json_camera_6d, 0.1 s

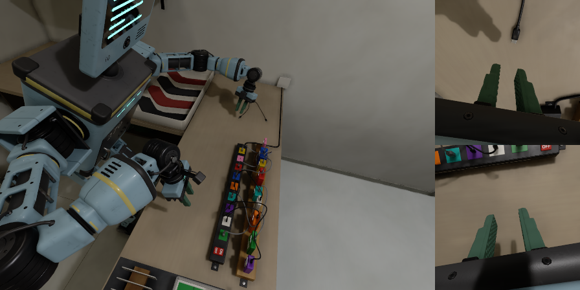R -93 167 648, 22 69 69, -14 72 -68, 31. L 124 -198 1150, -32 80 50, 75 54 -38, 21. Base. Camera 767, 9 -67 -73
{"right": {"position": [-0.093, 0.167, 0.648], "rotation": [0.965, -0.053, -0.257, -0.140, 0.723, -0.677], "gripper": 0.031}, "left": {"position": [0.124, -0.198, 1.150], "rotation": [0.577, -0.254, 0.776, 0.749, 0.542, -0.380], "gripper": 0.021}, "base": [0.000, 0.000, 0.000]}

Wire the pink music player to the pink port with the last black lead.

{"right": {"position": [-0.093, 0.167, 0.648], "rotation": [0.965, -0.053, -0.257, -0.140, 0.723, -0.676], "gripper": 0.031}, "left": {"position": [0.132, -0.194, 1.168], "rotation": [0.565, -0.263, 0.782, 0.761, 0.533, -0.370], "gripper": 0.021}, "base": [0.000, 0.000, 0.000]}
